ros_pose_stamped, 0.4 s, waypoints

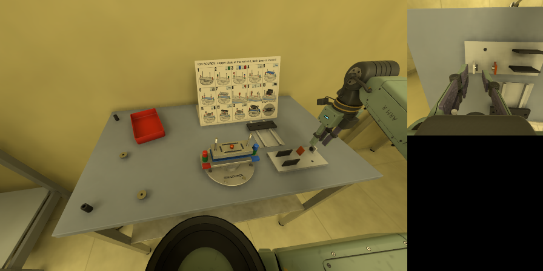R 612 -426 937, 2 -8 -100, -21 98 -8, 29. Base. Head 2 45. Camera 237 2 1329, 70 2 -71, 3 -100 0
pose: {position: {x: 0.6122, y: -0.4263, z: 0.9369}, orientation: {x: -0.103, y: 0.994, z: -0.039, w: 0.004}}
gripper: {position: 0.0289}
base: {forward: 0.0000, left: 0.0000, turn_left: 0.000}
head: {pan: 0.031, tilt: 0.793}

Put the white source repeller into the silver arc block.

pose: {position: {x: 0.6121, y: -0.4288, z: 0.9027}, orientation: {x: -0.103, y: 0.994, z: -0.041, w: 0.004}}
base: {forward: -0.0001, left: 0.0000, turn_left: 0.000}
